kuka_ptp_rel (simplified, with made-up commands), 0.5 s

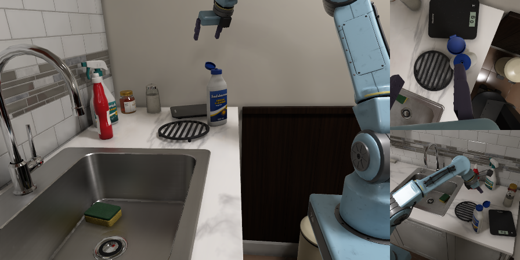R joints 80 29 61 70 -67 77 -165, 471 -450 514, 30 -49 -82, -85 -53 0, 72. Torso joints 494. Base. Camera 377 616 553, 16 -92 -35, -99 -16 -4

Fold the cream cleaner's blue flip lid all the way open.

END
